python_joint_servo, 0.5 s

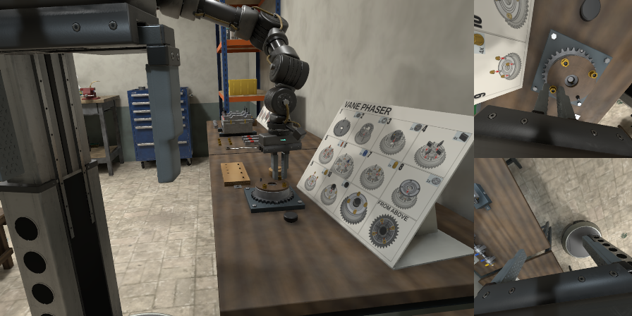R joints 121 73 -133 130 -75 -1 -131, 349 -451 296, 0 0 -100, -100 -9 0, 110. L joints 72 25 -114 94 -59 -18 -87, 452 194 66, 0 0 -100, -90 -43 0, 16. Torso joints 888. Base. Camera 493 -627 352, -19 94 -27, 98 19 -3
right.servo_j([2.113, 1.272, -2.316, 2.269, -1.304, -0.020, -2.294])
right.gripper.move(0.110)
left.servo_j([1.255, 0.428, -1.988, 1.632, -1.031, -0.320, -1.516])
left.gripper.move(0.016)
torso.move(0.888)
base.move(0.000, 0.000, 0.000)

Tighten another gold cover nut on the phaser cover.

left.servo_j([1.137, 0.463, -1.770, 1.608, -1.179, -0.401, -0.397])
